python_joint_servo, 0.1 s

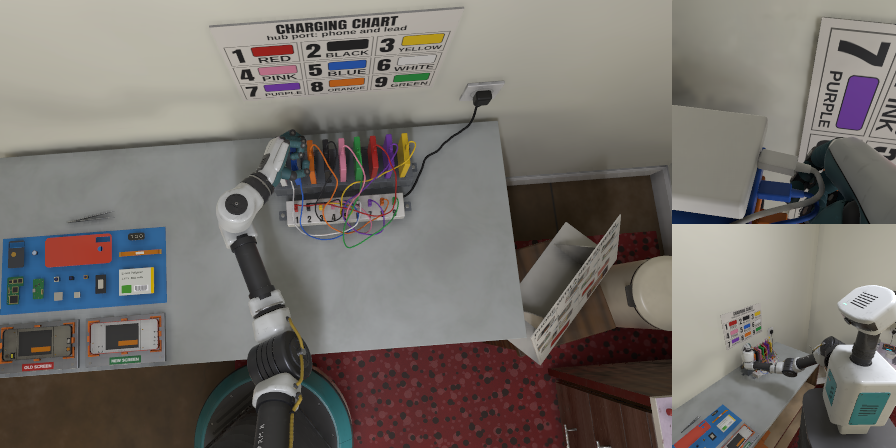R joints 32 27 50 -50 -61 25, 499 -644 1003, -37 -78 -51, 83 -53 20, 11, tips 18 28 108, 17 65 108, 6 43 73, -10 40 65, -22 40 57. Torso joints 430. Base. Camera 193 -476 2091, 13 -10 -99, -65 -76 -1
arm.servo_j([0.552, 0.474, 0.876, -0.876, -1.057, 0.444])
arm.gripper.move(0.011)
arm.move_thumb(0.018, 0.028, 0.108)
arm.move_index(0.017, 0.065, 0.108)
arm.move_middle(0.006, 0.043, 0.073)
arm.move_ring(-0.010, 0.040, 0.065)
arm.move_little(-0.022, 0.040, 0.057)
torso.move(0.430)
base.move(0.000, 0.000, 0.000)

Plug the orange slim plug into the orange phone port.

arm.servo_j([0.554, 0.468, 0.927, -0.862, -1.094, 0.400])
arm.gripper.move(0.010)
arm.move_thumb(0.018, 0.029, 0.107)
arm.move_index(0.018, 0.064, 0.107)
arm.move_middle(0.006, 0.044, 0.077)
arm.move_ring(-0.010, 0.041, 0.066)
arm.move_little(-0.022, 0.040, 0.059)
